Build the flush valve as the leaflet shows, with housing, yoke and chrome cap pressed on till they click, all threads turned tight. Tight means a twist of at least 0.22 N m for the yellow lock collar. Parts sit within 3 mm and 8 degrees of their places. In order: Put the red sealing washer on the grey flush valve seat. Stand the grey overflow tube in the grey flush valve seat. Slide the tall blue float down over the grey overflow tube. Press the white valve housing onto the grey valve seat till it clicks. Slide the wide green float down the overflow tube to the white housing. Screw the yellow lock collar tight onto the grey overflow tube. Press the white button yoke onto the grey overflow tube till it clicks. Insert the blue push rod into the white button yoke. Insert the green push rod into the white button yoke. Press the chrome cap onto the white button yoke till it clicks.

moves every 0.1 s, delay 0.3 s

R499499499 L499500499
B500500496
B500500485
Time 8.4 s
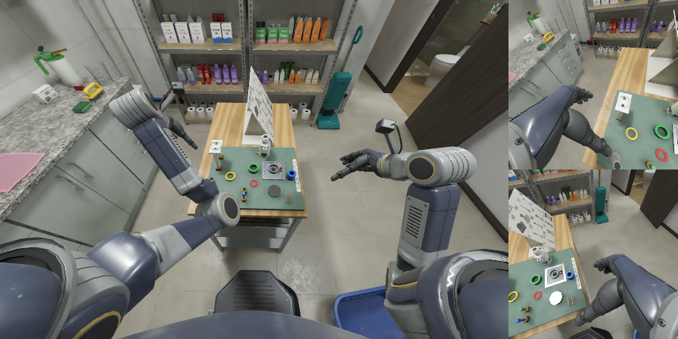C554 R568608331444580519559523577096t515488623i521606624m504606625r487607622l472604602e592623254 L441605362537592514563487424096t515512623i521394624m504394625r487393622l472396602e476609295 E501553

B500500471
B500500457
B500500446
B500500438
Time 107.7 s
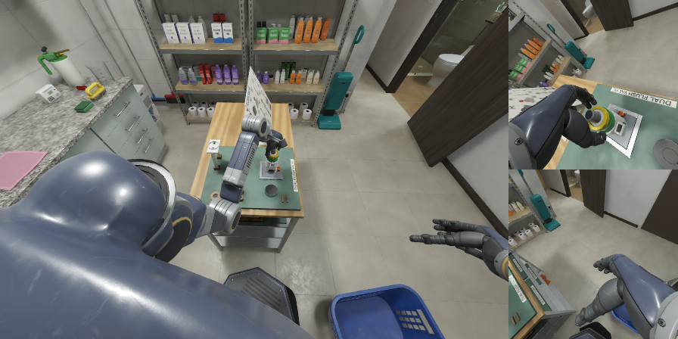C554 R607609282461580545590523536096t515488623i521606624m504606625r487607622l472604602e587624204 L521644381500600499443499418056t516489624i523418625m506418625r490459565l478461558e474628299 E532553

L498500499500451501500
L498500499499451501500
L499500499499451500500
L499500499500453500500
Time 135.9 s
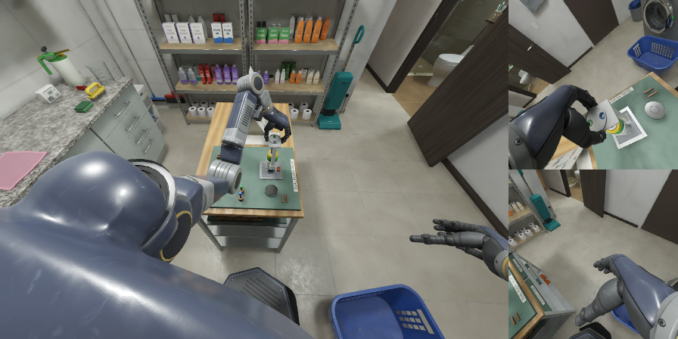C554 R607609282461580545590523536096t515488623i521606624m504606625r487607622l472604602e587624203 L522624381494600500400494503046t515488624i523427625m507427625r490457556l478458551e475610324 E532553

L498505500
L498504499
L498503499
hold
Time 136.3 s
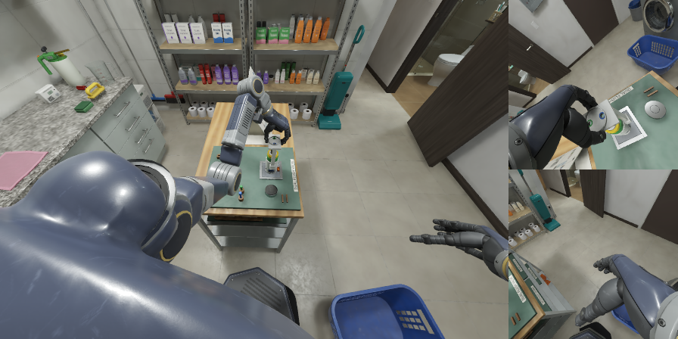C554 R607609282461580545590523536096t515488623i521606624m504606625r487607622l472604602e587624203 L522627381494600500400494503046t515488624i523427625m507427625r490457556l478458551e475611323 E532553

L498500500
hold
hold
hold
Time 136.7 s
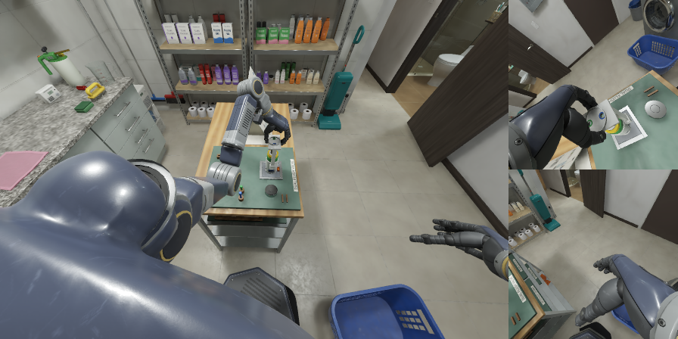C554 R607609282461580545590523536096t515488623i521606624m504606625r487607622l472604602e587624204 L522627381494600500400494503046t515488624i523427625m507427625r490457556l478458551e475611323 E532553

hold
L499501499
hold
L498502499t505448481i498527491m498526489
L498504499t506443477i497529490m498529488
L498507499t507441474i496532488m498531486
L498509499
L498511499499500501500
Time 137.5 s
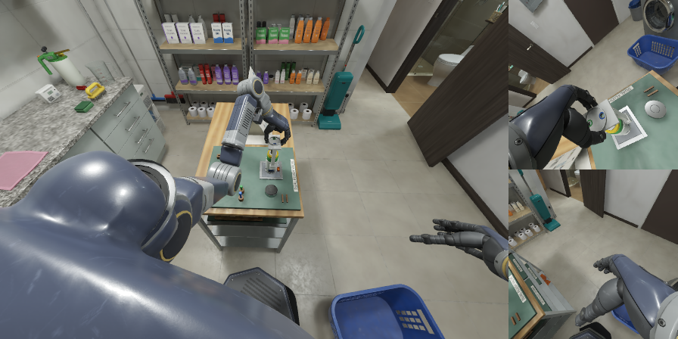C554 R607609282461580545590523536096t515488623i521606624m504606625r487607622l472604602e587624204 L522627381494600500400494503045t515488624i524428625m507428625r490457556l478458551e475611323 E532553

L498513500
L498515501
L497517501
L497519500
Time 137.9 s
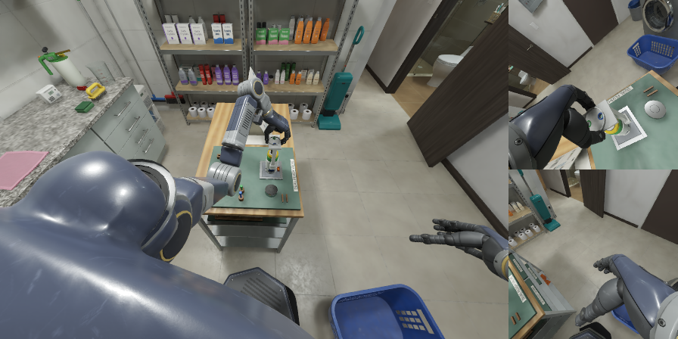C553 R607609283461580545590523536096t515488623i521606624m504606625r487607622l472604602e587624205 L523628382494600501400494503045t514488624i518429625m504429625r490457556l478458551e475612324 E532553

L499516500t506445473i502533488m500527488
L499505499t503458479i501532487m500517494
L499505497
L500507497i498530487
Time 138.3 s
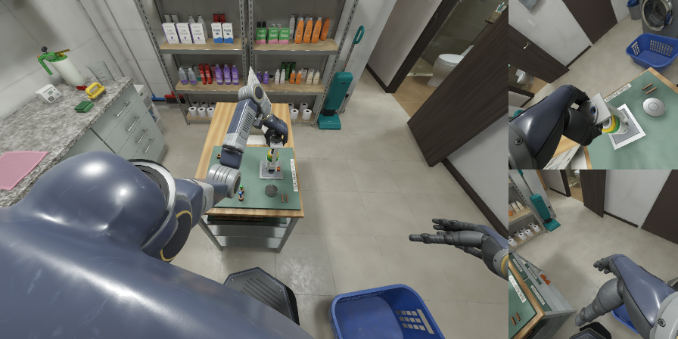C554 R607609282461580545590524536096t515488623i521606624m504606625r487607622l472604602e587623203 L522633381493600500400493503016t517471621i519435623m505444619r490457556l478458550e474613321 E532553

L500508498t503455478i496528488m498514493
L500509499
hold
Lt505453476i496524490
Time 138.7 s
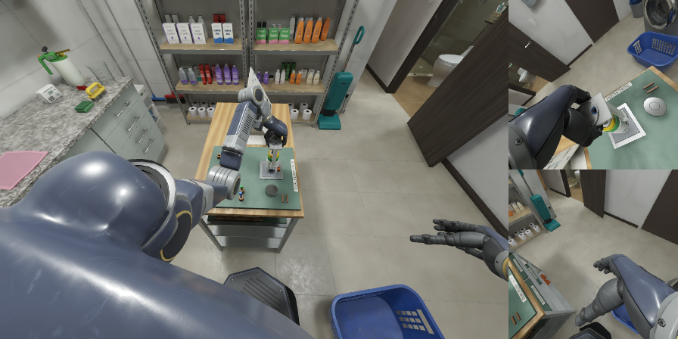C554 R607609282461580545590523536096t515488623i521606624m504606625r487607622l472604602e587624204 L522634382493600501400493501016t517474621i523439623m507447620r490457555l478458550e474614321 E532553

hold
Lt504455478i495523491
Lt501477493i496511497m499506497
L501506497t499500500i496500500m500499500
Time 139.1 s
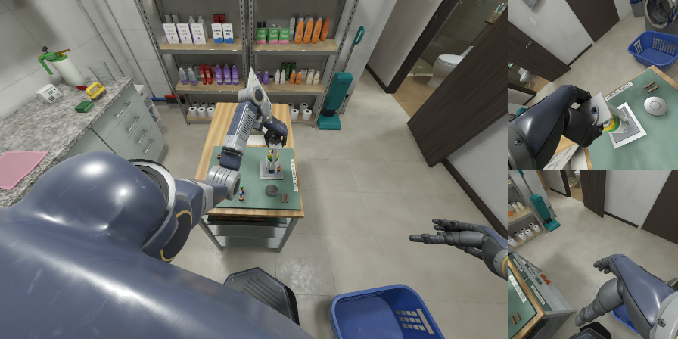C554 R607609283461580545590523536096t515488623i521606624m504606625r487607622l472604602e587624204 L522634382493600501400493501016t518474621i526439623m507447620r490457555l478458550e474614321 E532553

Lt499500500i496498500m500497501
L500504498t500501500i499498500m500497500
L499503498t500501500i499498500m500497500
Lt499507501i500491501m501484502r500502503l500501502
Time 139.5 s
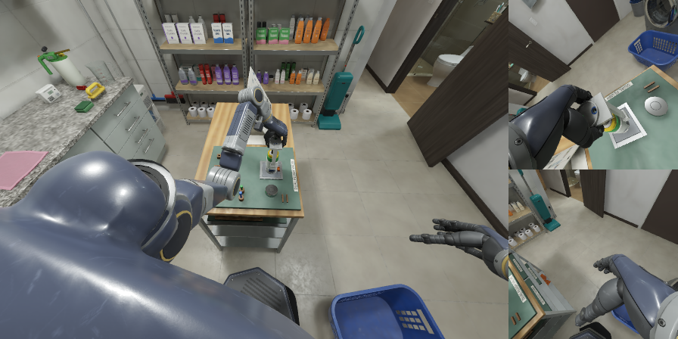C554 R607609282461580545590523536096t515488623i521606624m504606625r487607622l472604602e587624204 L522634382493600501400493502022t518478622i526436623m507446620r490457555l478458550e474614321 E532553

Lt498518502i500478501m501472504r500502507l501502505
Lt498518502i499478501m500473504l500501504
L499503498t498509501i498487501m499483502r500500511l501502504
Lm498493501r500500510l501501504
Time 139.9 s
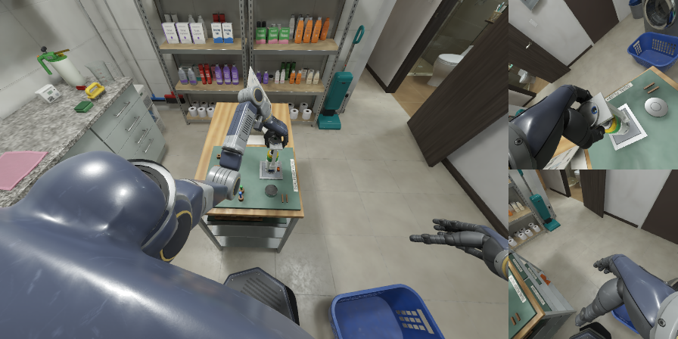C554 R607609282461580545590523536096t515488623i521606624m504606625r487607622l472604602e587624204 L522634381494600501400494502044t517486623i525425625m508429623r490459557l478459552e474614321 E532553

Li500499500m499497500r499500510l501501504
Lr499499508l500500502
Ll500500502
L499503497r500498506l500500501
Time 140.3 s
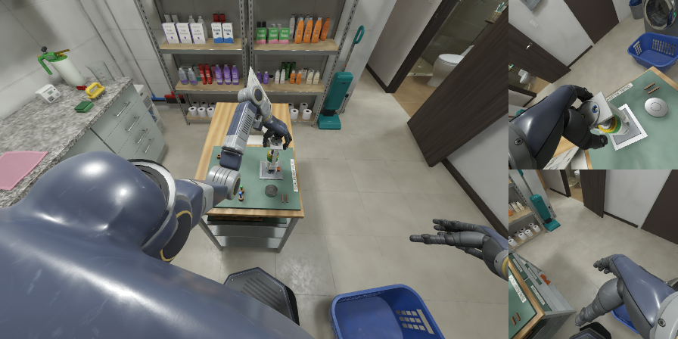C554 R607609282461580545590523536096t515488623i521606624m504606625r487607622l472604602e587624204 L522634382494600501400494502069t515496624i524412626m507412625r490460564l479461557e474614321 E532553

L499501497
L499496498
L499490498
L498483499500500499500r500499500
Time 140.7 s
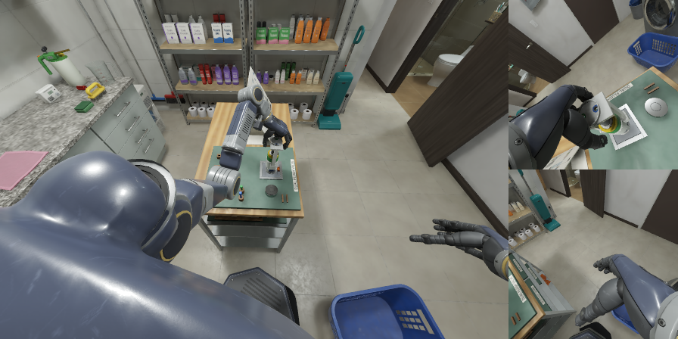C554 R607609282461580545590523536096t515488623i521606624m504606625r487607622l472604602e587624204 L522633381494600501400494502069t515496624i524411625m507411625r490460568l478461560e474613321 E532553

L497479499500500498500r500500497
L495480499500500497500
L495483500500500496500r500501497
L496488500500500497500r500500498
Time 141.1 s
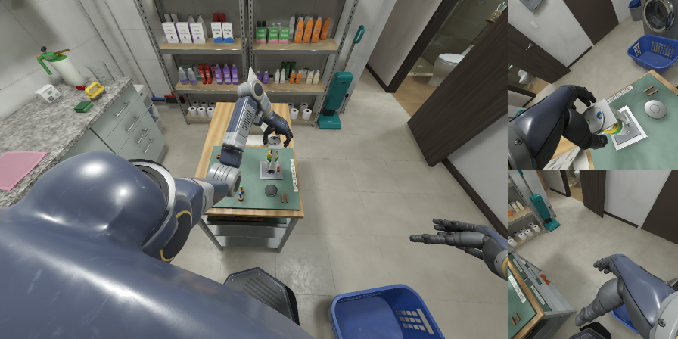C554 R607609282461580545590523536096t515488623i521606624m504606625r487607622l472604602e587624203 L522627381495600500400495503069t515495624i524411625m507411625r490458571l479461560e474611323 E532553

L497492500500500498500r500500498
L497496500
Lr500501499
Lr500501499
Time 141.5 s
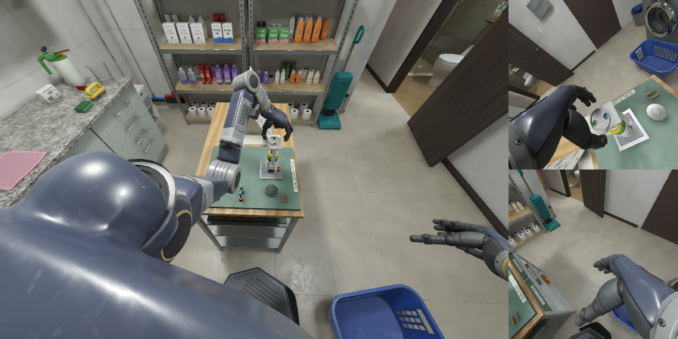C554 R607609282461580545590523536096t515488623i521606624m504606625r487607622l472604602e587624203 L521621381499600500400499503069t515496624i524411625m507411625r490459568l479461560e474610324 E532553

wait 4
L499501498
hold
hold
Lt500498500i500502500m500501500
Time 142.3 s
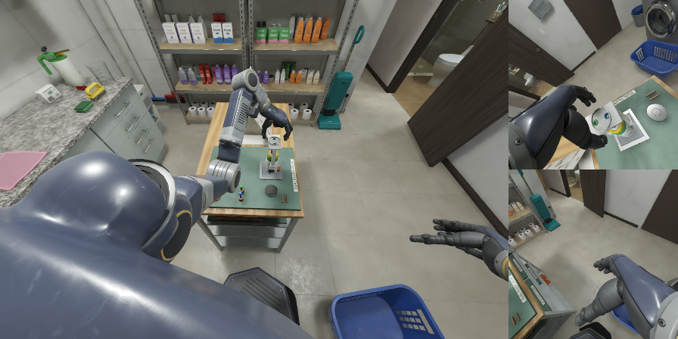C554 R607609282461580545590523536096t515488623i521606624m504606625r487607622l472604602e587624203 L521621381499600500400499503069t515496624i524411625m507411625r490460566l478461560e474610324 E532553

L498500500t500494500i500506500m500505500
hold
Lt500494500i500506500m500505500
Lt500495500i500505500m500505500
Lt500496500i500505500m500505500
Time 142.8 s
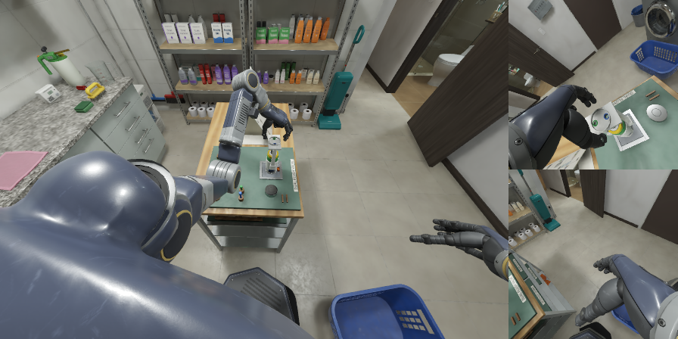C554 R607609282461580545590523536096t515488623i521606624m504606625r487607622l472604602e587624203 L521621381499600500400499503062t515492624i524415625m507414625r490460566l478461560e474610324 E532553

Lt500496500i500505500m500505500
Lt500496500i500505500m500505500
Lt500496500i500505500m500505500
Lt500496500i500505500m500505500
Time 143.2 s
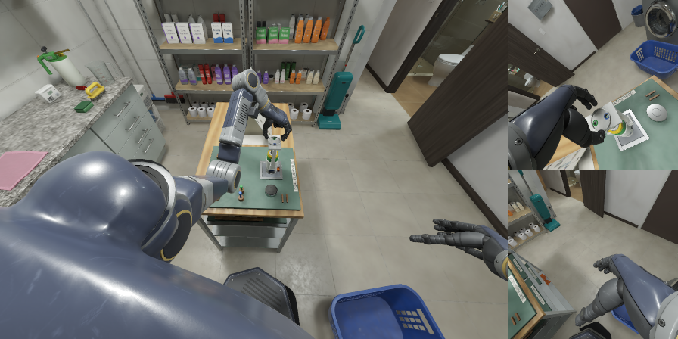C554 R607609282461580545590523536096t515488623i521606624m504606625r487607622l472604602e587624203 L521621381499600500400499503050t515486624i524422625m507420625r490460566l478461560e474610324 E532553

Lt500496500i500505500m500505500
Lt500496500i500505500m500505500
Lt500496500i500505500m500505500
Lt500496500i500505500m500505500
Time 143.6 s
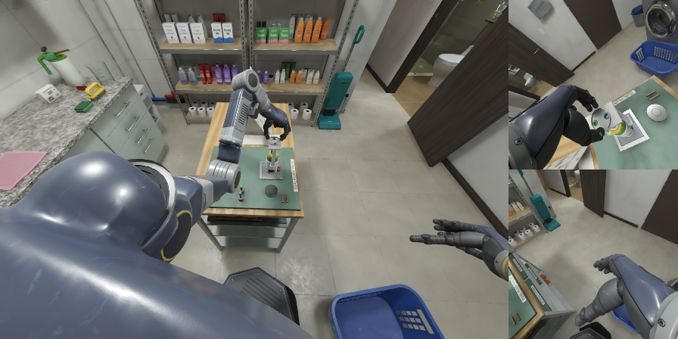C554 R607609282461580545590523536096t515488623i521606624m504606625r487607622l472604602e587624203 L521621381499600500400499503039t515481624i524428625m507427625r490460566l478461560e474610324 E532553

Lt500496500i500505500m500505500
Lt500496500i500505500m500505500
Lt500496500i500505500m500505500
Lt500496500i500505500m500505500
